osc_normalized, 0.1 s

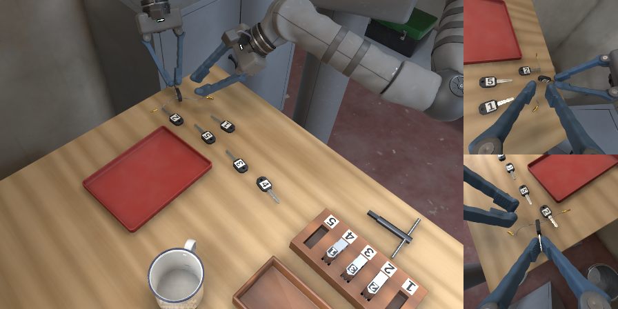R 390 -342 941, 44 37 -82, 64 -77 0, 1. L 411 -263 973, 25 -69 -68, -75 -58 31, 20. Camera 1046 7 1586, -59 -18 -78, -32 95 3

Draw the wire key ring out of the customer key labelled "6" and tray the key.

[0.000, 0.000, 0.000, 0.000, 0.000, 0.000, 1.00, 0.006, -0.036, -0.070, -0.013, 0.005, -0.058, 0.72]
